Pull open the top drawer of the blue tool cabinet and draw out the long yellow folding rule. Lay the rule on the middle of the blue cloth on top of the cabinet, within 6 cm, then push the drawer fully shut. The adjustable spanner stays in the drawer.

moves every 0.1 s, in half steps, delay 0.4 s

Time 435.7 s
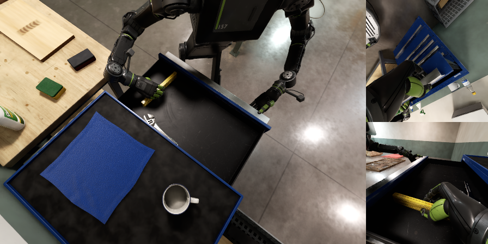C569 R485680362550579535575480437013t516532624i521560626m504559625r487557622l472557610e454653430 L599671328432468435523405523003t514460623i518440625m504445624r486436623l471433609e662653436

R495442479500534500500t500513496i499492497m500499500
R499456492500526500500t500511497i499492498l500501500
R501474496500514500500t500510497i500493498r500499500
Rt500508498i500494498m500499500r501500500
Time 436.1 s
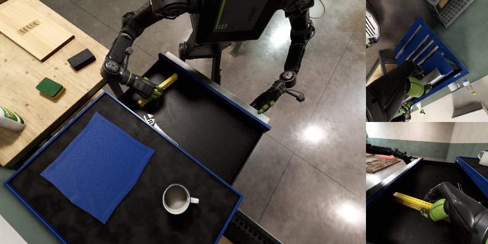C569 R484675357553579530569480430012t515532624i521560626m504559625r488556622l473556609e453653429 L599671328432468435523405523003t514460623i518440625m503444624r486436623l471433609e663653436

Rt499507498
R502498500t499506498i500495498m501500500r500499500l500501500
Rt500506499i500496499r499500500
hold
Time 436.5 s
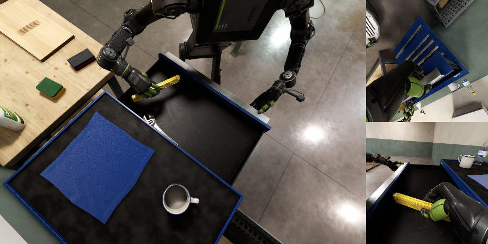C569 R483666353558580519554480418013t515532624i521560626m504559625r487557621l473557609e454653432 L599671328432468435523405523003t514460623i518440625m503444624r486436623l471433609e663653436

R500496498t501511497i499495499m500499500r500498499 Lt507466481m500504499
R497482492500502502500
R491464479499506504500t501508498m499499500
R485444462494516511500t501506498i500495498r500499500l500501500
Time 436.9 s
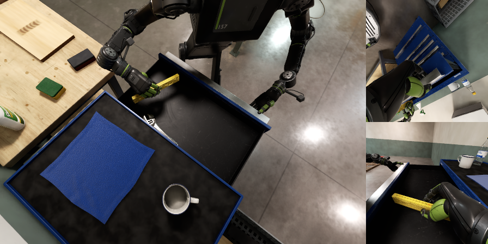C569 R483665353558579519554480419014t514530625i521559625m505559625r488558622l472558609e454653432 L599671328432468435523405523003t514460623i518440625m503444624r486436623l471433609e663653436

R479432445491528519500t501504499
R471436430489540519500t500504499i500497499m500500499
R464446421488546515500t501506499i500497499
R459460414489546509500t501510498i500496499r500498499
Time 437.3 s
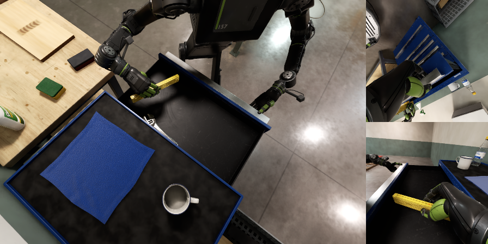C569 R482662351557580518553481418013t515531624i521560626m504559626r487558622l473558609e452652430 L599671328432468435523405523003t514460623i518440625m503444625r486436623l471433609e663653436

R453472409491544505500t501512497i500494498m500498499
R451482409494542499500t501512496i500493498m500497499
R449486409494540497500t501510497
R450490407495540495500m500498500
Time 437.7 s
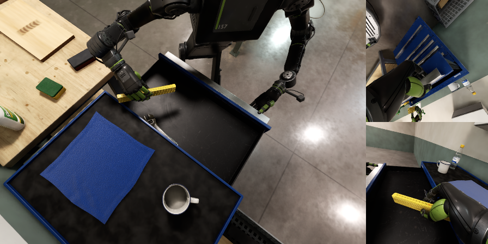C569 R475650336549587498532480408014t515530625i521559626m504559625r487558622l473559609e446649423 L599671328431468435523405523003t514460623i518440625m503444625r486436623l471433609e663653436

R448494406495540493500
R448498406495538491500
R447500408497536492500i499494498
R447504408499536490500
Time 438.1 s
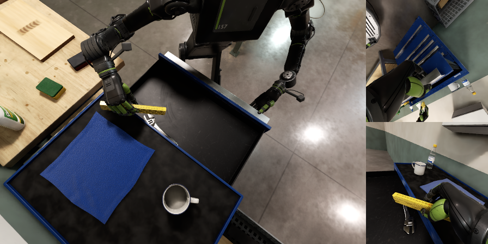C569 R464645316545587480503476403013t515531624i521560626m504559625r487557622l473559609e442647413 L599671328431468435523405523003t514460623i518440625m503444625r486436623l471433609e663653436

R447506408499536490500t501508498
R449510411499536490500r501499500
R452514417499534490500i500495498m500499499
R464518437501528492500t500508498
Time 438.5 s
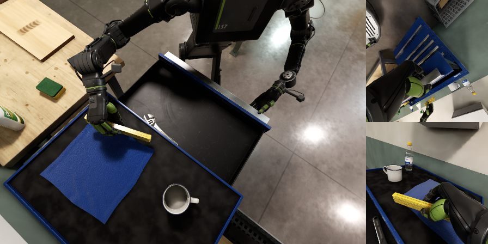C569 R453645295543584466475474407013t515531624i521559626m504559625r487557622l473559609e439646401 L599671328431468435523405523003t514460623i518440625m503444625r486436623l471433609e663653436

R477518459501522494500
R490522481t501511497i500494498
R499526496500504498500t501513496i499492498m501497499r500498499 L504496501
R502526502t501514496
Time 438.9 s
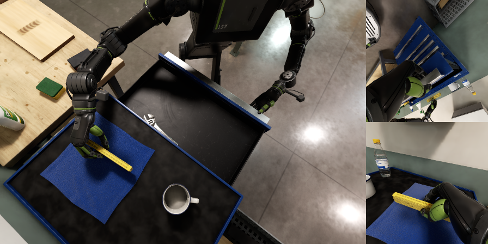C569 R442647275539580455450477416013t515531624i521559626m504559625r488557622l473559609e438643388 L599671328431468435523405522003t514460623i518440625m503444625r486436623l471433609e663653436

R504520503t501515496i499491498
R504510503500500502500t501514496i500491497m500497499
R502502502t501512496i500492497
Rt501510497i500493497m500498499r500499500
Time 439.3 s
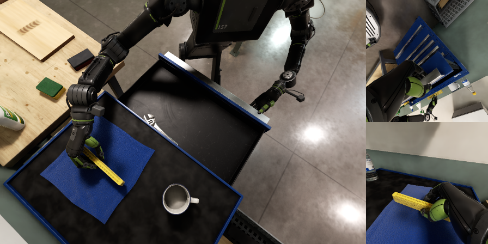C569 R438652269538579452442480421013t515531624i521560625m504559625r488557622l473559609e441645383 L599671328431468435523405522003t514460623i518440625m503444625r486436623l471433609e663653436

Rt500508498i500494498
hold
Rt501512497i500493498
hold
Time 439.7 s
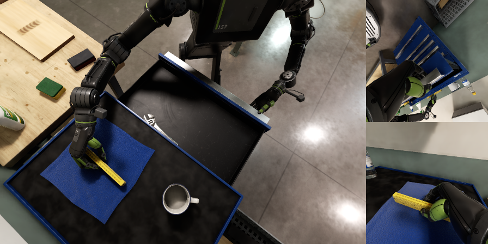C569 R438655270537579452442480421012t515531624i521559626m504559625r488557622l473559609e441646384 L599671328431468435523405523003t514460623i518440625m503444625r486436623l471433609e663653436

R502496502r500498499
Rt500511497
hold
Rt500510497i499493498r500499500
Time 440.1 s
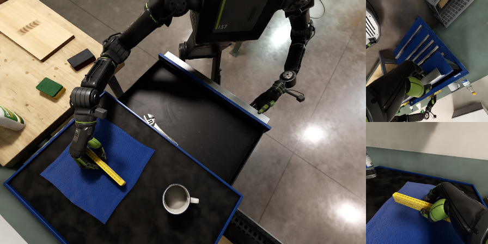C569 R438655270537579452442480421013t515531625i521559626m504558625r488557622l473559609e441646384 L599671328431468435523405523003t514460623i518440625m503444625r486436623l471433609e663653436

Rt500509497
R502498502t500505499i500497499m500499500
Rt500501500i501500500m500500501r500500499
R502500502t500498500i501502500m500502500r500502500l500502500
Rt500496500i500504500m500505500r500505500l500505500
Rt500490499i500512499m500511499r500512500l500510500 L499496492
Rt500480499i499524498m500521500r500525500l499519501 L489496478
Rt500477499i499526499m500525500r501523501l498524501 L471496458502498500500
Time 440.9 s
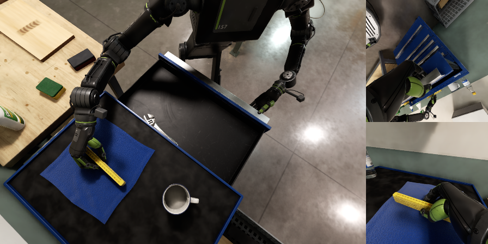C569 R438655270537579452442480421014t516530625i521560626m504559625r487557622l473559609e441646384 L599671328431468435523405523003t514460623i518440625m503444625r486436623l471433609e663653436

Rt499483500i499518500l499521500 L454496435
R498490500i500507500m500510500r500511499l501512498 L442496420
R496474503 L437496413504496501500
R493452509l501503499 L435496411
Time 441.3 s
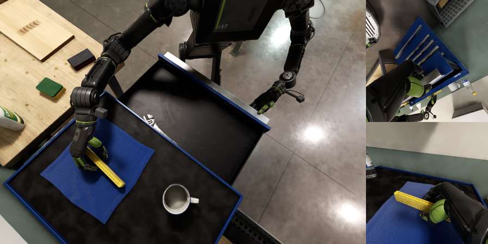C569 R438655270537579452442479421035t516521624i522572625m504570625r487569622l472570609e442647384 L598671326431468435523405522003t514460623i518441625m503444625r486436622l471433609e662654434

R490432517 L435496413504496501500
R496428530 L436496415504496501500
R512436548 L436496415504496501500
R528446566 L434496415504496501500
